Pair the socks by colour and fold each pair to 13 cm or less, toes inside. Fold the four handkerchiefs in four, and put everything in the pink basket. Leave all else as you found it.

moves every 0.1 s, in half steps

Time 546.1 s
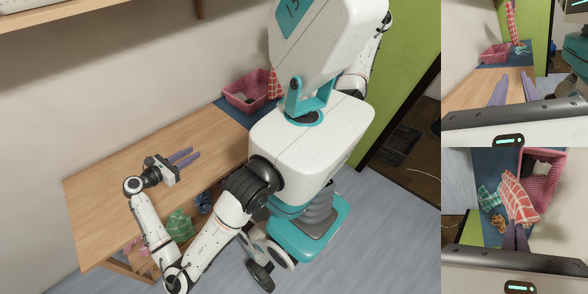C549 R571598486509591541441472576002e631571448 L462649378565524572574500433033e460659273

R526496545504496500500
R522496545
R520498541502498500500
R511500527
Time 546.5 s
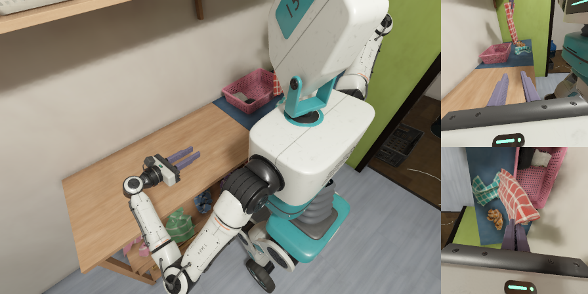C549 R576597496508590542439471574002e633574449 L462649378565524572574500433033e460659273

hold
R500498500
hold
hold
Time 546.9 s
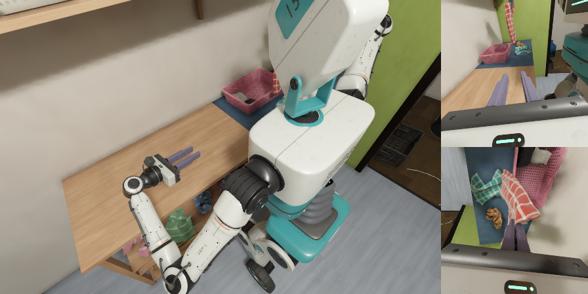C549 R577597497508590543439471574002e633574449 L462649378565524572574500433033e460659273

hold
hold
hold
hold
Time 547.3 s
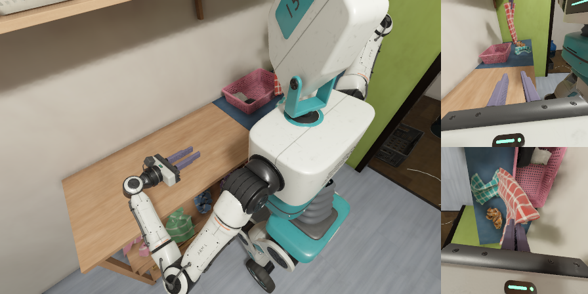C549 R577597497508590543439471574002e633574449 L462649378565524572574500433033e460659273

hold
hold
hold
hold
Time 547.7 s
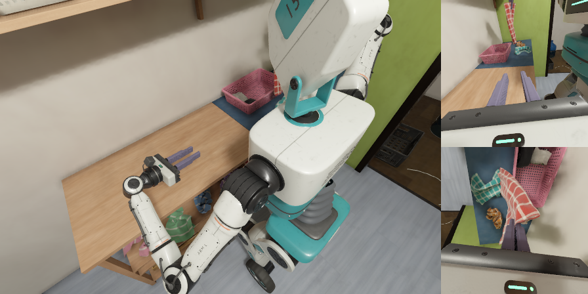C549 R577597497508590543439471574002e633574449 L462649378565524572574500433033e460659273

hold
hold
hold
hold
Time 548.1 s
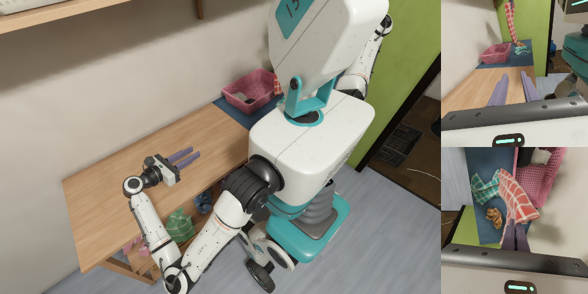C549 R577597497508590543439471574002e633574449 L462649378565524572574500433033e460659273

hold
hold
hold
hold
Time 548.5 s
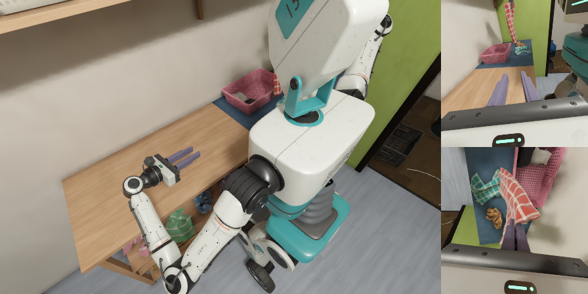C549 R577597497508590543439471574002e633574449 L462649378565524572574500433033e460659273

hold
hold
hold
hold
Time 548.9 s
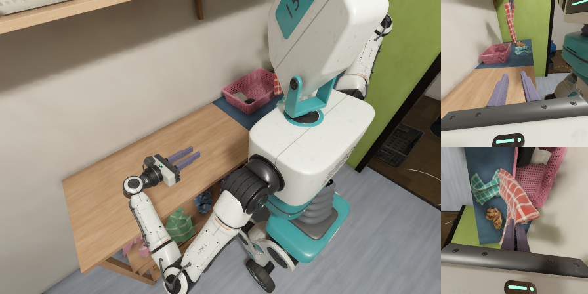C549 R577597497508590543439471574002e633574449 L462649378565524572574500433033e460659273

hold
hold
R491500520508500504500
R482502537514500509500
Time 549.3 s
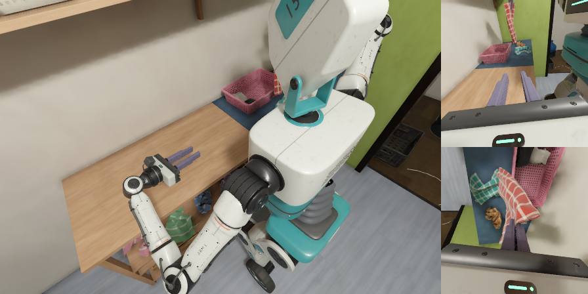C549 R576597499507589545439468573002e633575449 L462649378565524572574500433033e460659273

R478504545516500509500e504504500
R476504545515500511500
R474504543515500511500
R474510545515500511500
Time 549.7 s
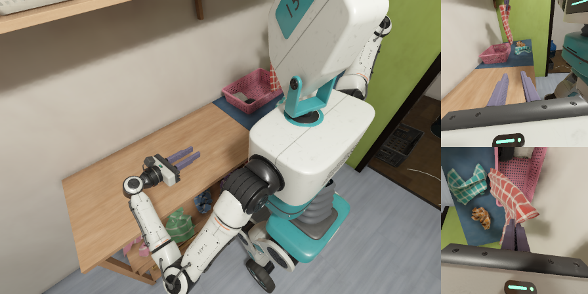C549 R571598508501584554442456569002e633576450 L462649378565524572574501433033e460659273

R469518546512500507500
R467528548508500504500
R468536544
R472540539504498502500
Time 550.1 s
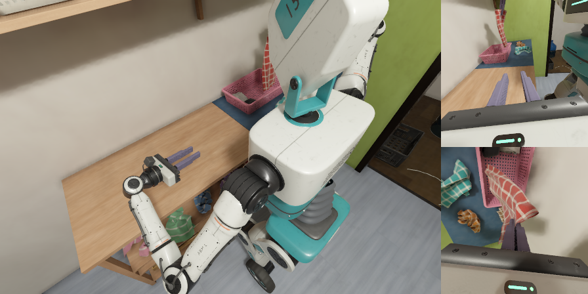C549 R564604519498581559444450567002e630578453 L462649378565524572574500433033e460659273

R481540525500498500500
R489538513496500498500
R494538508494500496500e488498505
R496538506492500496500
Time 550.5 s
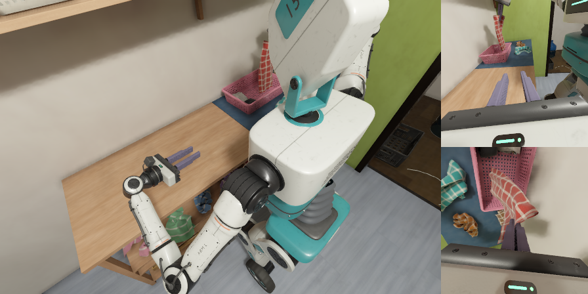C549 R561613523499582557443453567002e627579455 L462649378565524572574500433033e460659273

R494536508492500496500
R493538510492500494500
R489536511494500494500
R485534517494500496500
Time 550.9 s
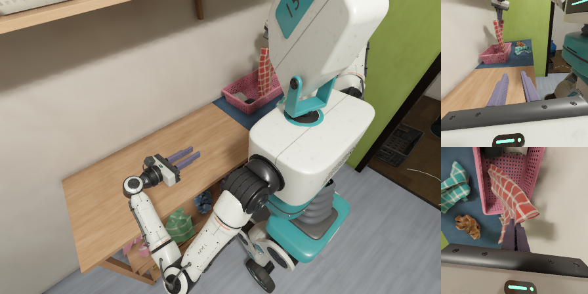C549 R559621525503585553441459570002e623579457 L462649378565524572574500433033e460659273

R481532521494500496500
R479532525494500496500
R477532527496498496500
R474534529496498498500
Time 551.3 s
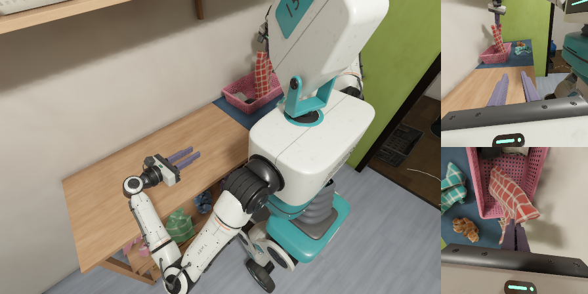C549 R554629530506587548440464571002e615579460 L462649378565524572574500433033e460659273

R474536531496500498500
R474538531
R472540533
R472542533500500500500
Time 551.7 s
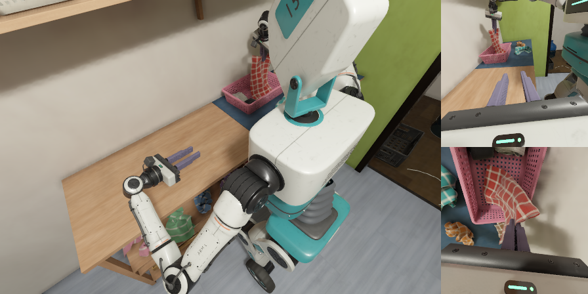C549 R549637537507588547440467572002e605582462 L462649378565524572574500433033e460659273

R472542533
R474540531
R477538527
R479538525
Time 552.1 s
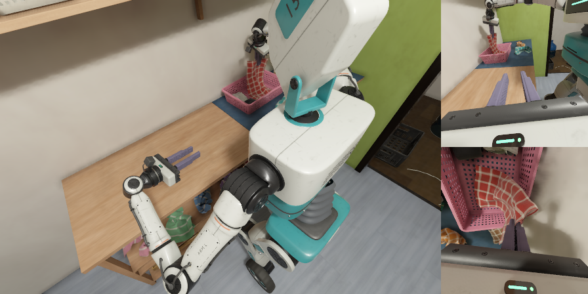C549 R544645543507588546440467573002e596587464 L462649378565524572574500433033e460659273

R479538525
R479536525
R479534523
R483534521502500500500
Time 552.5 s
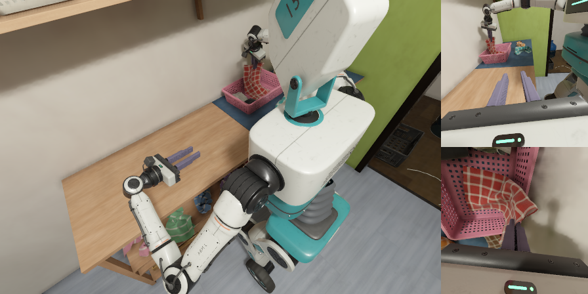C549 R538654549507588546440467573002e587592465 L462649378565524572574500433033e460659273

R483534521
R485530519502500502500
R491518512
R498506504
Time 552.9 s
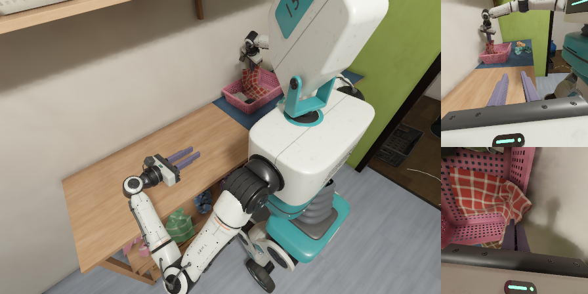C549 R536661553507588547440466572002e581597465 L462649378565524572574500433033e460659273

hold
hold
hold
R509502488502500502500
R517506477502500506500e560476505
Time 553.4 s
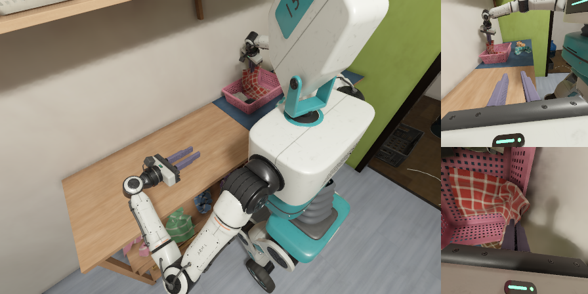C549 R536661552506588548440465572002e584596466 L462649378565524572574500433033e460659273

R524510471502500508500
R522514471502500508500
R519518473502500508500
R519520473500500508500
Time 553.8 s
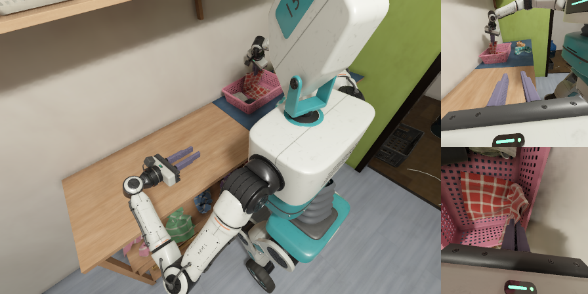C549 R541664546501587550442460571002e598593466 L462649378565524572574500433033e460659273

R517522475500500508500
R517526475502498508500
R517526475502498508500e550522499
R515526477500500508500e544526498
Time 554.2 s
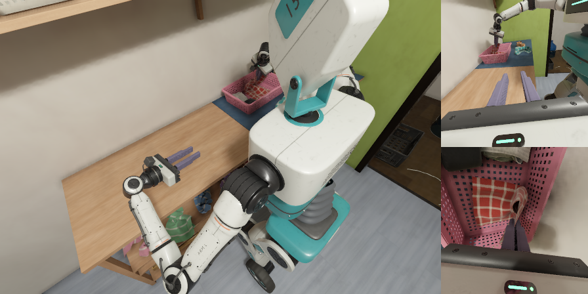C549 R544669541496586550444456570002e609595466 L462649378565524572574500433033e460659273

R515526479502500506500e536514496
R515522481504498506500e536508494
R515522481502498506500
R513524481502498506500
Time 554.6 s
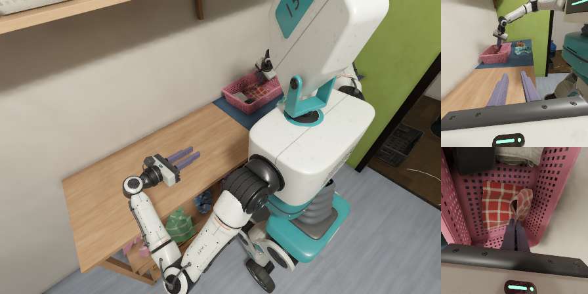C549 R548674536490585552446452569002e617598464 L462649378565524572574501433033e460659273

R513524483504498504500
R513522483504500504500
R511520485502500506500
R511520485500498504500
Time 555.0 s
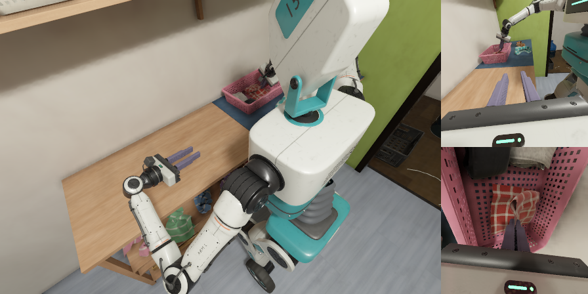C549 R550679532487583554448448568002e623601463 L462649378565524572574500433033e460659273

R511520485500498502500
R511516487500500502500
R506508492500500502500
hold
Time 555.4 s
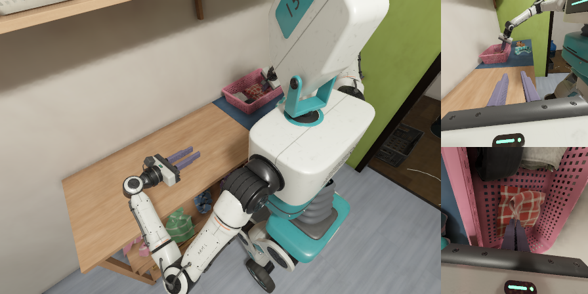C549 R552682529485583554448447567002e626602462 L462649378565524572574500433033e460659273

hold
hold
R500504500500500500510
R500506500
hold
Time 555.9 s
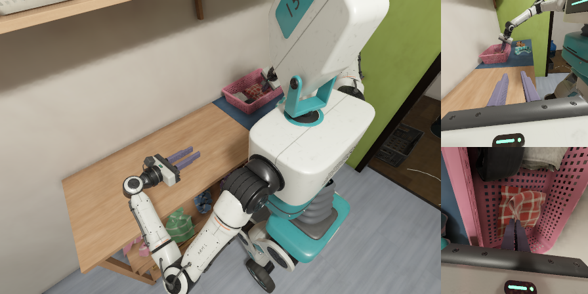C549 R552683529485583554448447567012e626602462 L462649378565524572574500433033e460659273

R500502498500500500506
hold
R500502496
R500498494
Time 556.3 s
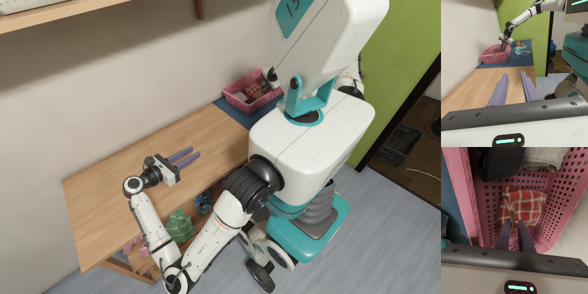C549 R552683529485583554448447567018e626603462 L462649378565524572574500433033e460659273

R500492492
R503484490
R505480488
R505476486
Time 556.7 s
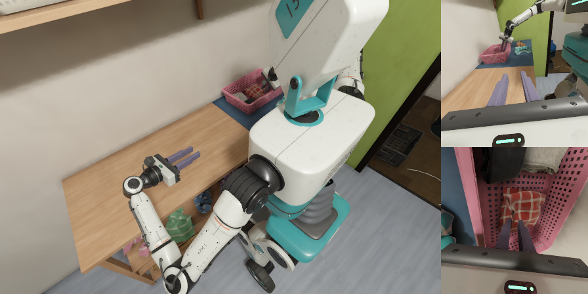C549 R553681527485583554448447567018e629602461 L462649378565524572574500433033e460659273

R505474486
R503472484
R503472484500500500503
R503470484
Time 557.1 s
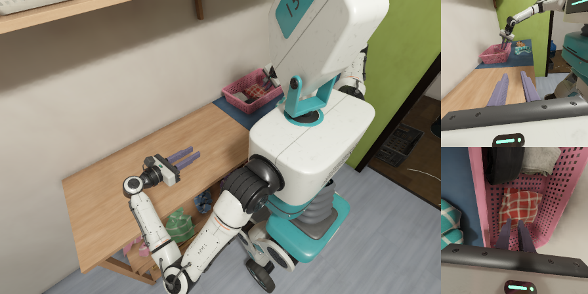C549 R554675523485583554448447567018e632602459 L462649378565524572574500433033e460659273

R505466484500500500504
R507464486494498498500
R509462488490498497500
R511460489488498497500
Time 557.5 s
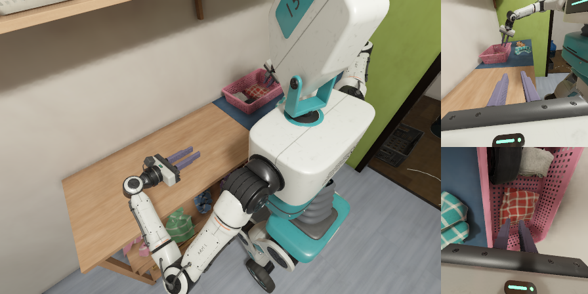C549 R555667520485585550447450569022e634600458 L462649378565524572574500433033e460659273

R509458488486496495500
R511456489486498495500
R511458491488498497503
R506474494492498498500
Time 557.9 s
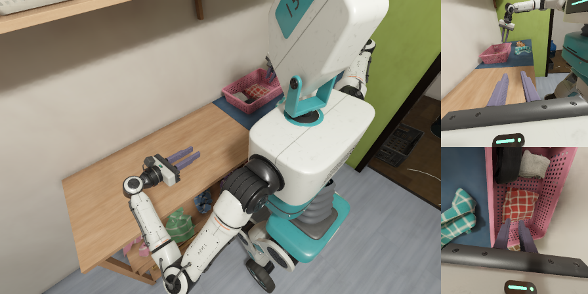C549 R557658518486589543445457572022e635598457 L462649378565524572574500433033e460659273

hold
hold
hold
hold
hold
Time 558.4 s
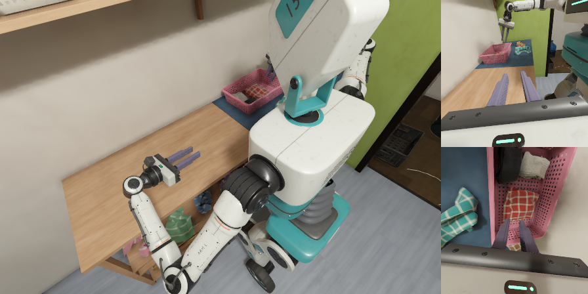C549 R558656517487591540444460572025e634598457 L462649378565524572574500433033e460659273

R507496490494514504500
R513490483488528505500
R513488481486532505500
R513490481486532505503
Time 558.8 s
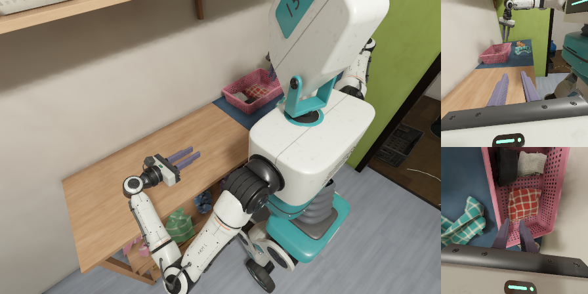C549 R560654514491593535461465585025e634597457 L462649378565524572574500433033e460659273

R513492481486532505500
R513494481488530505500
R513496479486530507500
R515496479486532507505
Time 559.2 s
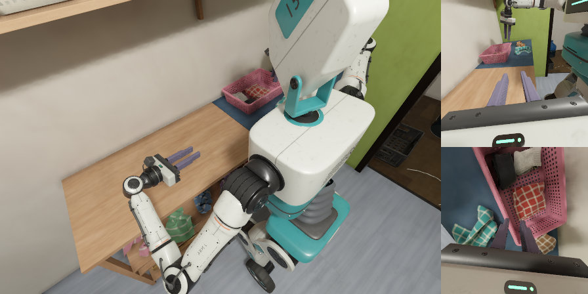C549 R563653509493596526484473595030e634597457 L462649378565524572574500433033e460659273

R515496481486532505500
R515498481486532505500
R515498481486532505500e504494496
R515500481488530505500
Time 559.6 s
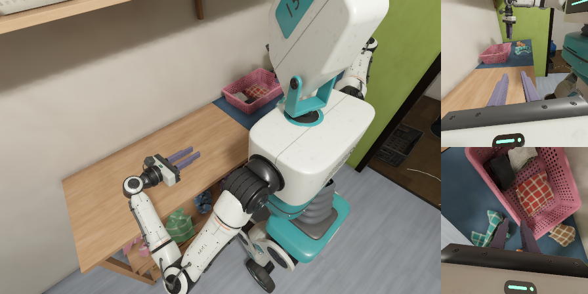C549 R566652505494598518509483598030e635596457 L462649378565524572574500433033e460659273

R513500479490532505500
R515502479492536504500
R515504479494536504500
R515506479496536502503
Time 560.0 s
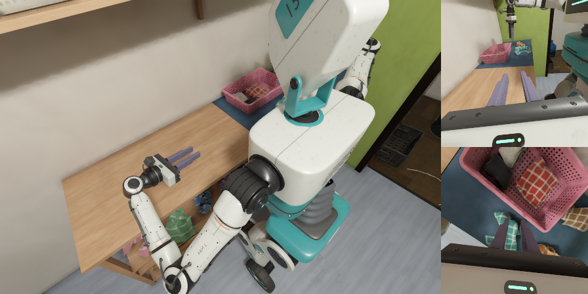C549 R570653500495599514535489593030e638597455 L462649378565524572574500433033e460659273

R515506481496536502500
R515508481496536504500
R515510479496536504500
R517510479494536504500
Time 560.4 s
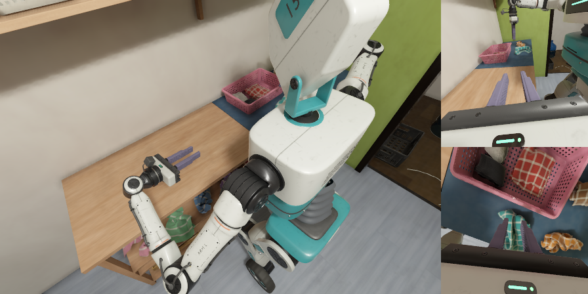C549 R573655496496599512560493580033e641600454 L462649378565524572574500433033e460659273

R515510479494536504500
R515512479494536504500
R515514479496536504500
R515514479496536502503
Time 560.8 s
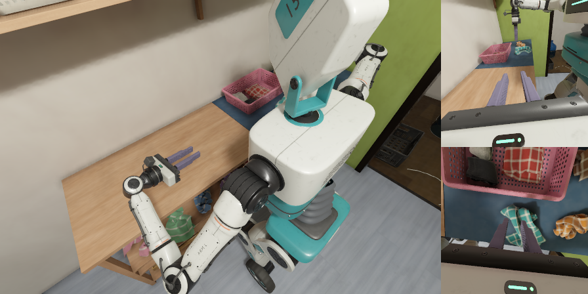C549 R576658491496600509580497560033e644603451 L462649378565524572574500433033e460659273

R515512479494536502500
R515514481494536504500
R515514481496536504500
R515514481496536504503
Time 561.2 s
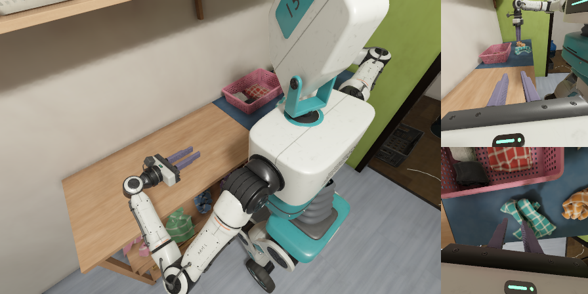C549 R579660487496600507592501539036e648606449 L462649378565524572574500433033e460659273

R513514481496536502500
R513514483496536500500
R515514483498538500500
R515516483498538500500
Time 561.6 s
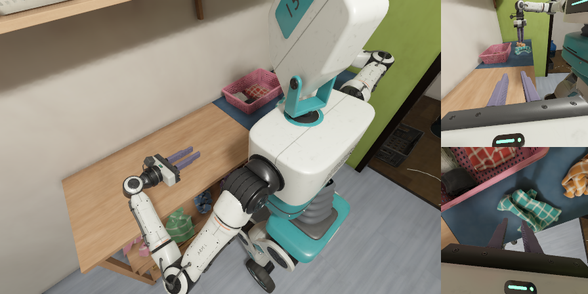C549 R583664483497600505600503508036e651608446 L462649378565524572574500433033e460659273

R515518483496536500500
R513518483496536500500
R513518483498538500500
R515520483498538500500
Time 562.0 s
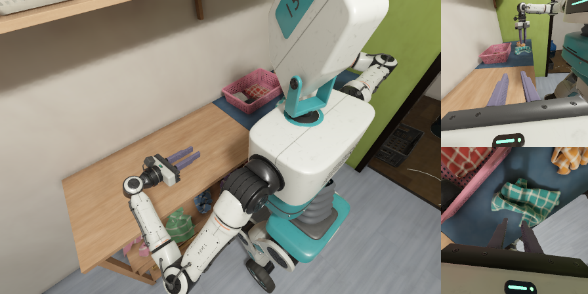C549 R586668479498600504598502479036e653610444 L462649378565524572574500433033e460659273

R515520483498536500500
R513520483498536500500
R513522483496538500500e507516488
R513524483496538500500e509516486
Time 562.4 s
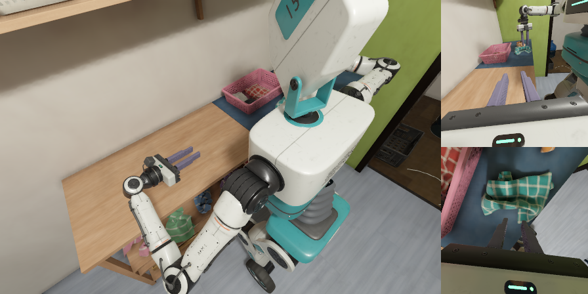C549 R589673475499600502588502452036e656613441 L462649378565524572574500433033e460659273

R513522485498536500500e509516486
R513522485498536500500
R513524485496538500500
R513524485498534500500
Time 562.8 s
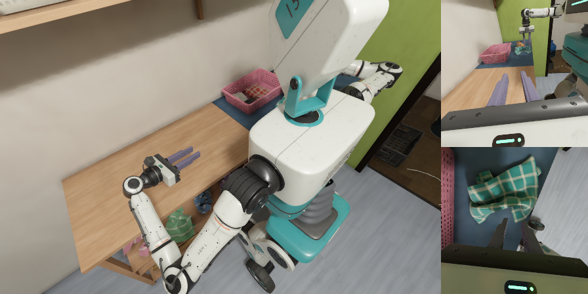C549 R592678472500600500571501430036e658616438 L462649378565524572574500433033e460659273

R509514490498520498500
hold
R500500500500502500500
hold
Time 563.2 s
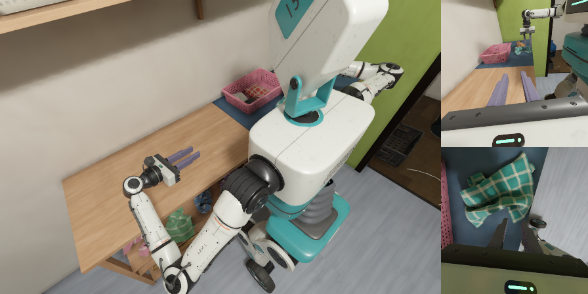C549 R593679471500600500566500425036e659617437 L462649378565524572574500433033e460659273

R500500500
R500504500
R504522500
R508538498500500500497
